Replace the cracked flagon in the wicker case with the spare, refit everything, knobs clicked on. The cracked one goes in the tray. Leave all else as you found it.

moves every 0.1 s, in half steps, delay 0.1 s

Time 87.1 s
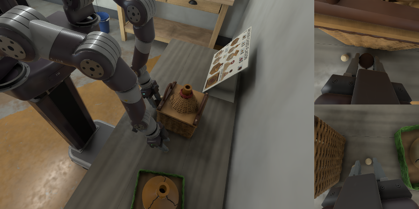C553 R519678323548588495488501401038e467562329 L508678384543588478455500411042e487556396

L499396498
L502394499
L503396498
L505394497
L510394494
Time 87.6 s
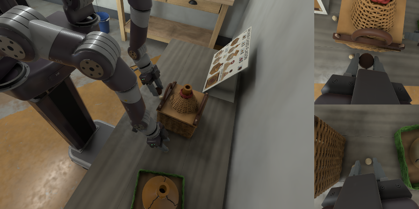C553 R519678323548588495488501401038e467562329 L508650384543588478455500411042e479528399

L518398491
L529400486
L541406479
L557424471500498500500
L573442466
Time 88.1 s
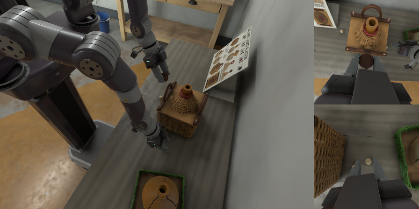C553 R519678323548588495488501401038e467562329 L516625380543588478455500411042e469509404

L586464460
L589478458
L576486464
L558490473
L533504484
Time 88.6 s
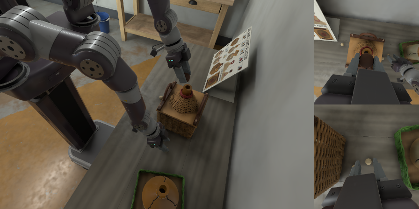C553 R519678323548588495488501401038e467561329 L537618370542588479455500411042e475512401

L508516495499500498500
L499514498
hold
hold
hold
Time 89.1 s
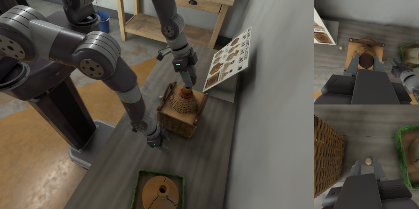C553 R519678323548588495488501401038e467561329 L540620369543588479455500411042e477515400

hold
hold
L496498500
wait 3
L494508502
L489518502
L491524501
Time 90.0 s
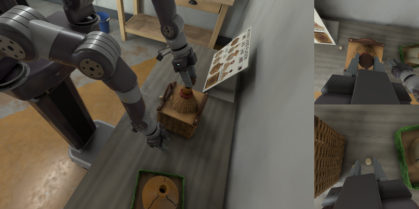C553 R519678323548588495488501401038e467561329 L539622369543588478455500411042e478516400

L496524500
L497522499
L497520502
L497512502
hold
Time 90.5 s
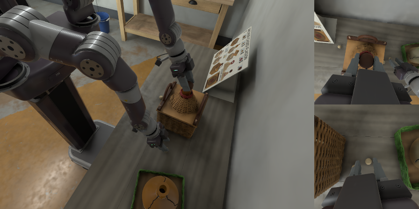C553 R519678323548588495488501401038e467561329 L539628369543588478455500411042e480520399

L496504500
hold
L496504500501500502517
hold
hold
hold
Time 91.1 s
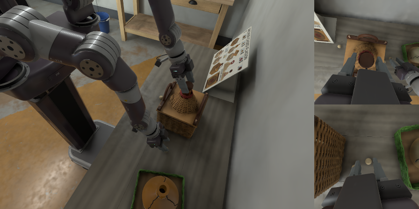C553 R519678323548588495488501401038e467562329 L539629369543588479455500411059e480520399

R497498499 L497492499
L496478498
L496464498
L497456499
L504458507
